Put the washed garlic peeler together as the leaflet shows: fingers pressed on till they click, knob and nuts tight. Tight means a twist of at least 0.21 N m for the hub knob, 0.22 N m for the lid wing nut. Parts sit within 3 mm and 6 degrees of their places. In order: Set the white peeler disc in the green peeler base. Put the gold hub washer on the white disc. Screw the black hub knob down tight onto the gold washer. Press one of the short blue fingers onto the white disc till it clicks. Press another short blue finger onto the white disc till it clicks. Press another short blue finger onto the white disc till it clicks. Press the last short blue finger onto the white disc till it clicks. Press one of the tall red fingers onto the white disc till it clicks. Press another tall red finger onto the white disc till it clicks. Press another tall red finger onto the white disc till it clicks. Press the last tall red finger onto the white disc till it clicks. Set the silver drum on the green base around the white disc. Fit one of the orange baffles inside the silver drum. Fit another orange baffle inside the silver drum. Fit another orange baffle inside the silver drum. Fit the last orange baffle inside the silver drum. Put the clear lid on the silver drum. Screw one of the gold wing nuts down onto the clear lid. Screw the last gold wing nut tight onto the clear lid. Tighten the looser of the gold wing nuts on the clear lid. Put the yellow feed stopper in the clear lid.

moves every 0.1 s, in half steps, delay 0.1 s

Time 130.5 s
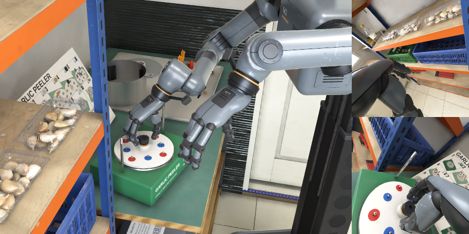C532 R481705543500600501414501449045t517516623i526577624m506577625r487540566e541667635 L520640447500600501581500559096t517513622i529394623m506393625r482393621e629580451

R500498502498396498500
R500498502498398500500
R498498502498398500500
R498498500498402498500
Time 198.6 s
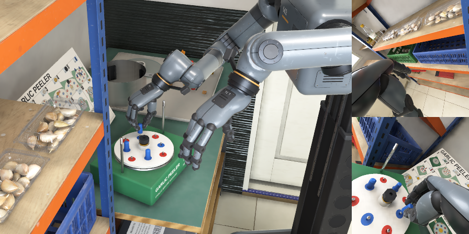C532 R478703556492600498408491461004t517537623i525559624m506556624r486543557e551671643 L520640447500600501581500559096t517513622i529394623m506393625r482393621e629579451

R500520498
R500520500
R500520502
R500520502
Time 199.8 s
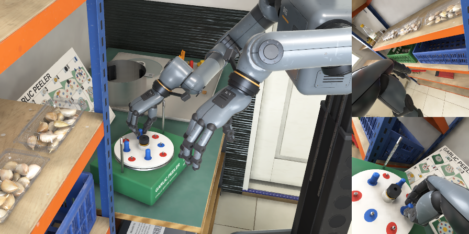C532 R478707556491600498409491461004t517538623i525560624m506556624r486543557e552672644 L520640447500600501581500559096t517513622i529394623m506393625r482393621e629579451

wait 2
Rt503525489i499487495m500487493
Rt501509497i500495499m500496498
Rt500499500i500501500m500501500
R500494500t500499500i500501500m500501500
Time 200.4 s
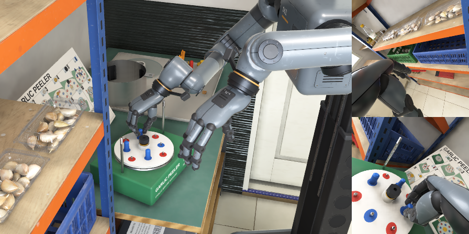C532 R478707556491600498409491461006t517536623i525561625m506556625r486543557e552672644 L520640447500600501581500559096t517513622i529394623m506393625r482393621e629579451

R500494502t500499500i500502500m500502500 L500500502
R500498500t500499500i500502500m500502500 L500500500
Rt500495500i501506500m500507500r500499502
Rt500492500i501506500m500508500r500499505
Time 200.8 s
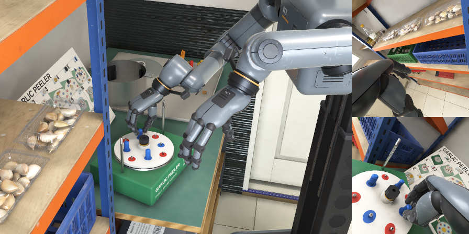C532 R478706556491600498409491461011t517533623i525563625m506559625r486543557e552671644 L520640447500600501581500559096t517513622i529394623m506393625r482393621e628579451

Ri500504500r500498506
Rt500497500i500499500r500499506
Ri500499500r500499505
Ri500499500
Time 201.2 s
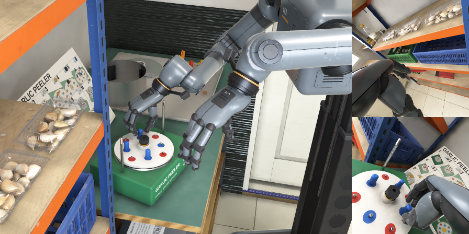C532 R478706556491600498409491461023t517527623i525567625m506566625r487541565e552671644 L520640447500600501581500559096t517513622i529394623m506393625r482393621e628579451

R502494500
R502472502500502500500r500500501
R498444508500504500500
R494422529500516500500
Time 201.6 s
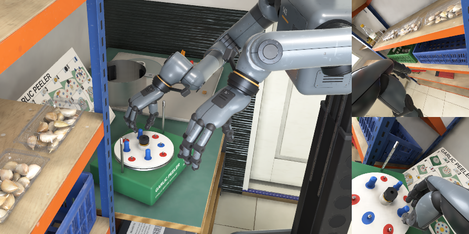C532 R478702557491600498408491462023t517527623i525567625m506567625r487540566e551671644 L520640447500600501581500559096t517513622i529394623m506393625r482393621e628579451

R488410555500532498500
R484424582500548498500
R481442602500560498500e499494512
R481458613501566496500e501496513
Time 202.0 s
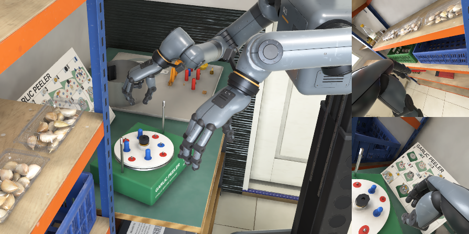C532 R475685571491600499401491489023t517527623i525567625m506567625r487540567e550669645 L520640447500600501581500559096t517513622i529394623m506393625r482393621e628579451

R484464617501570496500e505498507
R490470621500570498500e507500506
R496476622500570498500e507500508
R503486624501572496500e508502508
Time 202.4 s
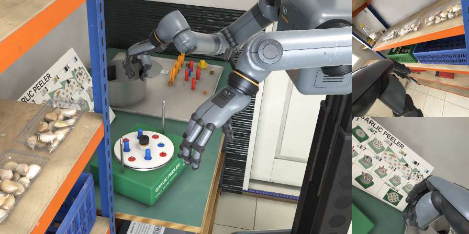C532 R472677596494600502408494539023t517527623i525567625m506567625r487540567e551669648 L520640447500600501581500559096t517513622i529394623m506393625r482393621e628579451

R507490616500568498500e513510497
R507494588500550500500e528546437
R509502559502534498500e534560401
R513510544503526497500e527542416
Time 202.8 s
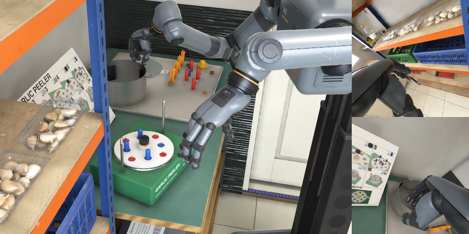C532 R474675618496600502433496574023t517527623i525567625m506567625r487540567e555674643 L520640447500600500581500559096t517513622i529394623m506393625r482393621e628579451

R511508541502524498500e519524443
R511506543502524498500e511514457
R513508554502528498500e511510461
R521512582500544500500e510510455
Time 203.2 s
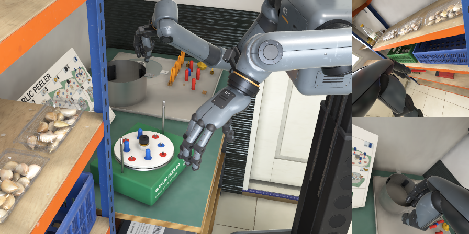C532 R476676628498600503448496585023t517527623i525567625m506567625r487540567e560680629 L520640447500600501581500559096t517513622i529394623m506393625r482393621e628579451

R532518605498558500500e508508455
R543526610498562498500e507506467
R548532609500560498500e507502477
R550538607500558500500e508502492
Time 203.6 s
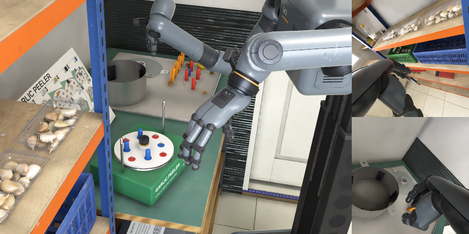C532 R484680650500600502487498599023t517527623i525567625m506567625r487540567e562682620 L520640447500600501581500559096t517513622i529394623m506393625r482393621e628579451

R553544604500556500500
R558548601500554500500
R558550597500550500500
R561554593500548500500
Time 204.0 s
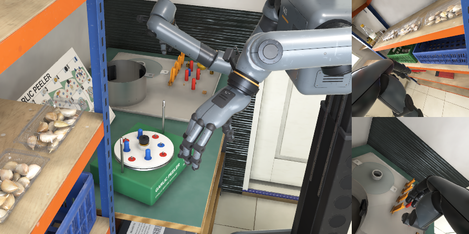C532 R498691675500600501533499594023t517527623i525567625m506567625r487540567e564683622 L520640447500600501581500559096t517513622i529394623m506393625r482393621e628579451

R562556592500548500500
R562556590500548500500
R560556589500546500500
R557560584500544500500
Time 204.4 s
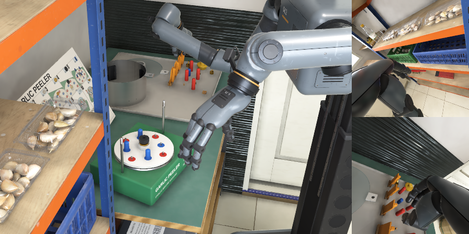C532 R510702692500600500561500579023t517527623i525567625m506567625r487540567e565683625 L520640447500600501581500559096t517513622i529394623m506393625r482393621e628579451

R550562572502538500500
R531554546502524500500
R516542520500510500500
R505524505
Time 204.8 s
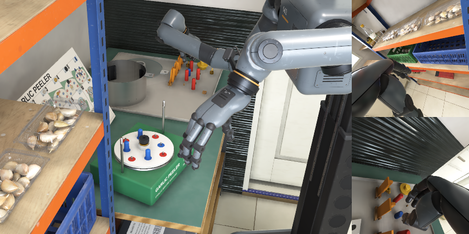C532 R519716706500600499579501562023t517527623i525567625m506567625r487540567e565682631 L520640447500600501581500559096t517513622i529394623m506393625r482393621e628579451

R500508500502500500500
hold
hold
R505522497
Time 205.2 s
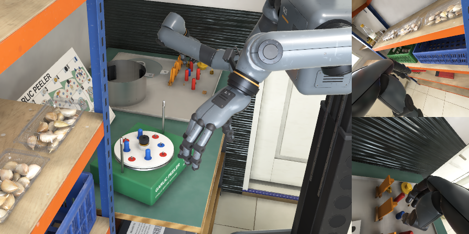C532 R519717706500600500579500562023t517527623i525567625m506567625r487540567e565682631 L520640447500600501581500559096t517513622i529394623m506393625r482393621e628579451

R508544493
R506550493e513506499
R503542497
R500524500500500500500
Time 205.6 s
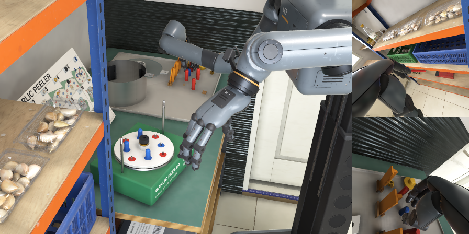C532 R520726705500600500579500562023t517527623i525567625m506567625r487540567e567683630 L520640447500600501581500559096t517513622i529394623m506393625r482393621e628579451

hold
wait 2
Rt500505500i500495500m500494500
hold
Ri500495500m500494500
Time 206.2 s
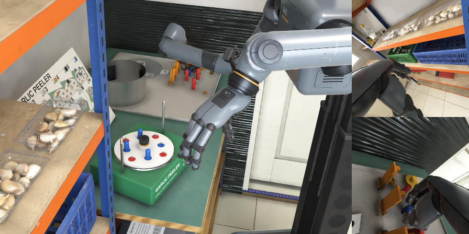C532 R520728705500600500579500562018t517529623i525564625m506563625r487540567e568683630 L520640447500600501581500559096t517513622i529394623m506393625r482393621e628579451

Rt500504500i500495500m500494500
Rt500504500i500495500m500494500
Rt500504500i499495500m500494500
Rt500501500i500499500
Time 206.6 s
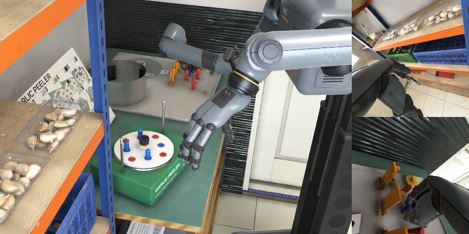C532 R520728705500600500579500562009t517533624i525559625m506556625r487540567e568683630 L520640447500600501581500559096t517513622i529394623m506393625r482393621e628579451

Rt502514495i499493497m500494496r500500499
Rt503527489i499487494m500489493r500500497
Rt505535483i499482492m500485491
R500486500t505533484i498481492m500486492r500500497
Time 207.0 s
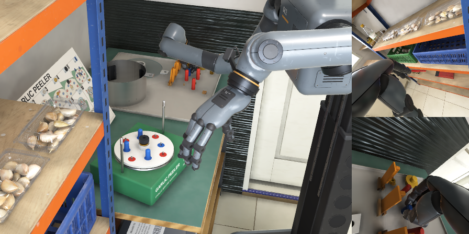C532 R520728705500600500579500562004t516536623i525559625m506554624r487540565e568683630 L520640447500600501581500559096t517513622i529394623m506393625r482393621e628579451

R500458500i498480492m500485492r500500497
R497432493500490500500r500500497
R490416479500472500500r500500497
R483424464500452498500
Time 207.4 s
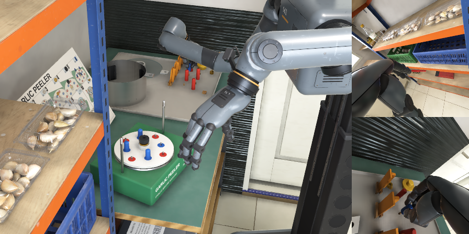C532 R519719704500600500577500564003t516536623i525559625m506554624r487540561e568683630 L520640447500600501581500559096t517513622i529394623m506393625r482393621e628579451

R480446451500436498500i498480491r500501497
R476464443500426500500e561516483
R472472441500424500500e564514488
R473474439500424500500r500501499e561510491
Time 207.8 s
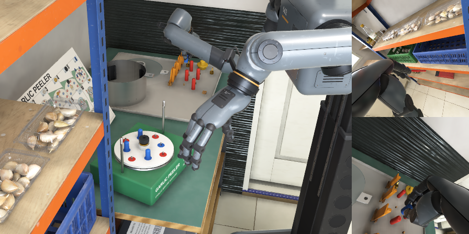C532 R514705693500600501534499594003t516536623i525559625m506554624r487541558e581687625 L520640447500600501581500559096t517513622i529394623m506393625r482393621e628579451

R473474439502424500500e569504519
R473472439502424500500e580494565
R474472433500422500500e576484582
R475474427498422500500
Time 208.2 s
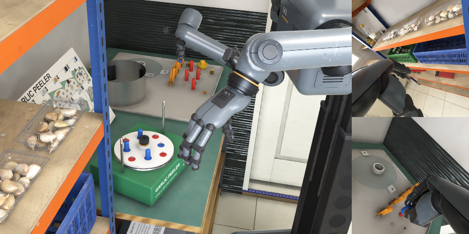C532 R509700681500600503483497599003t516536623i525559625m506554624r487542557e593687631 L520640447500600501581500559096t517513622i529394623m506393625r482393621e628579451

R474474423498424502500
R471470420500424502500
R471470418500424502500
R473470418500424502500
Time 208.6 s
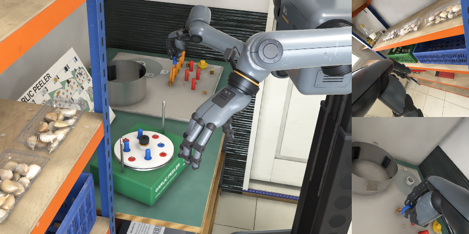C532 R503694664499600503431497572003t516536623i525559625m506554624r487542557e602684640 L520640447500600501581500559096t517513622i529394623m506393625r482393621e628579451

R475470417500424502500
R474470412498422502500
R474468406498424502500
R476468396500426502500
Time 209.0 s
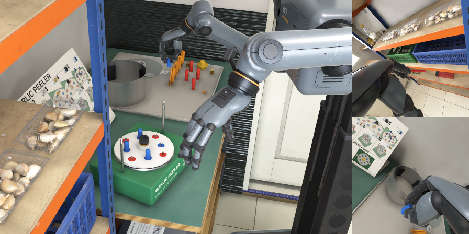C532 R497687645497600502403497522003t516536623i525559625m506554624r487542557e601682647 L520640447500600501581500559096t517513622i529394623m506393625r482393621e628579451

R480468389500426502500
R482468385498430502500
R487470382498434502500
R490472381498440502500
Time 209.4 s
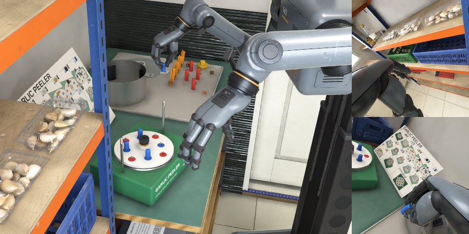C532 R493681620495600500406496467003t516536623i525559625m506554624r487542557e590680652 L520640447500600501581500559096t517513622i529394623m506393625r482393621e628579451

R491474381498448500500e421496485
R494474380498452500500e420496472
R496474378498454502500i498479491m500486492r500501499
R500480379498460502500
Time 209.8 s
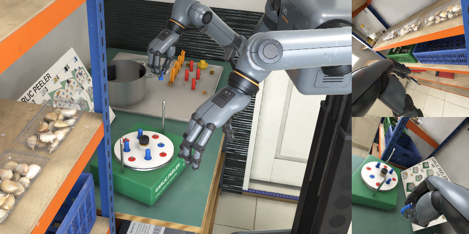C532 R492675594496600498427495431003t516536623i525559625m506554624r487542557e573679649 L520640447500600500581500559096t517513622i529394623m506393625r482393621e628579451

R504490380498470500500
R505512384498478502500
R505544393498486502500
R507568403498492500500
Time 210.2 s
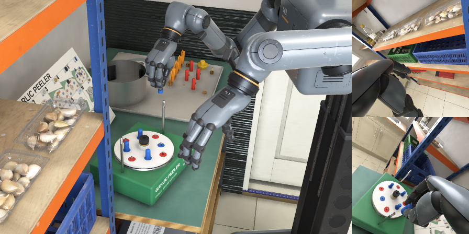C532 R493674567495600496447494415003t516536623i525559625m506554624r486543556e559677641 L520640447500600500581500559096t517513622i529394623m506393625r482393621e628579451

R506582415498496500500e515518462
R504580437498498502500e521518470
R502566464
R499544485
